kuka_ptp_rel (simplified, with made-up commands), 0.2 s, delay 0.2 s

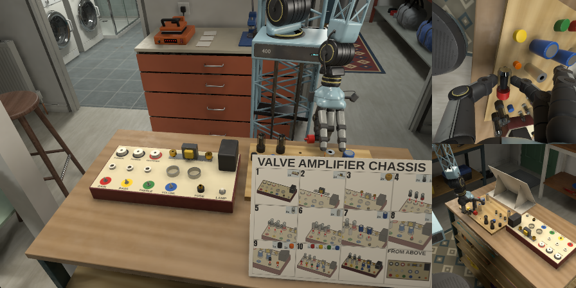R joints -49 34 -19 143 -11 -9 26, 453 204 79, 28 1 -96, 90 35 27, 23, tips 0 -24 176, 30 107 171, 0 22 178, -30 106 170. Torso joints 557. Base. Camera 1363 160 708, -74 -29 -61, -33 94 -5

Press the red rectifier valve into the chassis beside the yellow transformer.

PTP_REL {A1 -0.04, A2 -0.15, A3 -0.04, A4 0.05, A5 0.01, A6 0.08, A7 -0.03}
GRIP(8.0)
SET_index({index_x 0.0, index_y -5.4, index_z 2.9})
SET_ring({ring_x 0.0, ring_y -2.2, ring_z 1.2})
